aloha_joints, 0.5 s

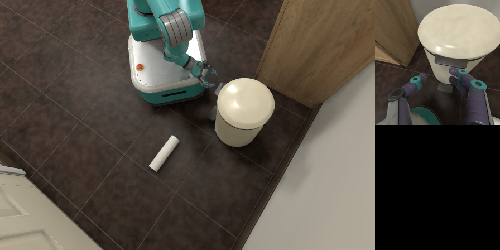R joints -14 88 126 115 92 -140, 315 203 370, 36 70 -62, 87 -48 -4, 40, tips 0 -27 122, 10 27 123, -10 27 123. Torso joints 259. Camera 825 66 1230, -34 -2 -94, 17 98 -8
[-0.249, 1.543, 2.192, 2.009, 1.612, -2.441, 0.38, 0.000, -0.027, 0.122, 0.010, 0.027, 0.123, -0.010, 0.027, 0.123, 0.259]

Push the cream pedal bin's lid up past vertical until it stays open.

[-0.266, 1.672, 2.021, 2.026, 1.573, -2.397, 0.38, 0.000, -0.028, 0.122, 0.010, 0.027, 0.123, -0.010, 0.027, 0.123, 0.259]
